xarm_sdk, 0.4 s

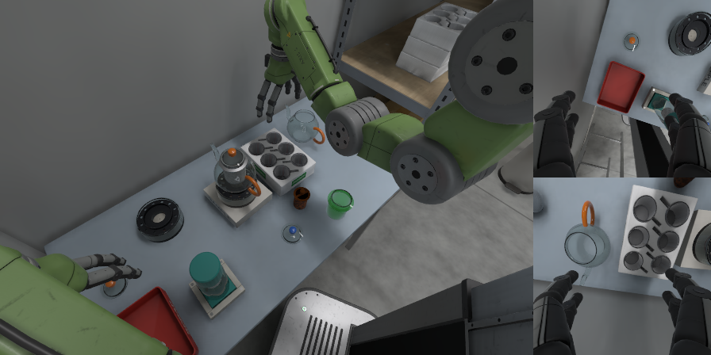R 434 -483 173, 0 0 -100, 29 96 0, 123, tips 19 -70 147, 18 69 146, -18 69 147, -18 -69 147. L 504 160 236, 0 0 -100, -13 -99 0, 126, tips 18 74 147, 18 -74 147, -18 -74 147, -18 74 147. Base. Camera 234 121 675, 21 -54 -81, -93 -38 1
right.set_servo_cartesian([434.3, -482.8, 173.2, 179.8, 0.1, 163.4])
right.set_gripper_position(827)
right.move_thumb(18.5, -69.5, 147.0)
right.move_index(18.4, 69.1, 146.5)
right.move_middle(-18.4, 69.1, 146.9)
right.move_ring(-18.4, -69.0, 146.6)
left.set_servo_cartesian([503.9, 159.6, 235.7, 179.9, -0.1, -7.7])
left.set_gripper_position(850)
left.move_thumb(18.4, 74.0, 146.6)
left.move_index(18.4, -74.1, 146.5)
left.move_middle(-18.4, -74.1, 146.5)
left.move_ring(-18.4, 74.1, 146.5)
base.move(0.0, 0.0, 0.0)

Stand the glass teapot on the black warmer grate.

right.set_servo_cartesian([376.4, -542.7, 141.0, 180.1, 0.1, 154.2])
right.move_thumb(18.5, -70.3, 146.7)
right.move_index(18.4, 69.7, 146.2)
right.move_middle(-18.4, 69.3, 147.0)
right.move_ring(-18.4, -69.7, 146.2)
left.set_servo_cartesian([503.8, 159.2, 235.8, 180.0, -0.1, -7.7])
